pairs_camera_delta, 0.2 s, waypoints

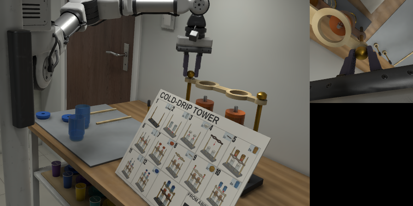R 121 -101 1156, -8 95 30, -99 -6 -8, 26. Base. Camera 548, 8 -95 -30

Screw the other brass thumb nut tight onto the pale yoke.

position x=+0 y=+0 z=-1 rotation rx=-2.4 ry=+27.6 rz=+8.7 grip=-10 | base forward=+0 left=+0 turn_left=+0.0
